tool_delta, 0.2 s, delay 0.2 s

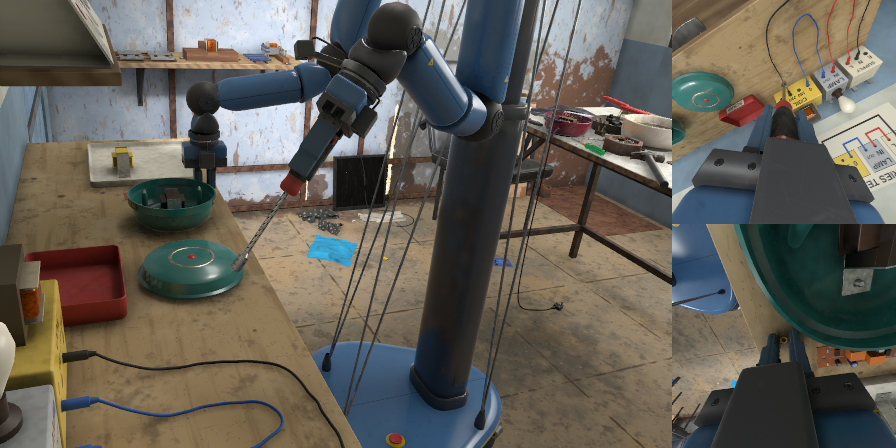R -264 538 1300, 0 100 -1, -93 0 -35, 17. L -22 268 770, -49 79 -36, -11 -47 -88, 33. Base. Camera 1350, 3 41 91, 100 -8 0

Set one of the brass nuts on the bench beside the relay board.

R500500489500500503507 L500500499500500500467 B500500500
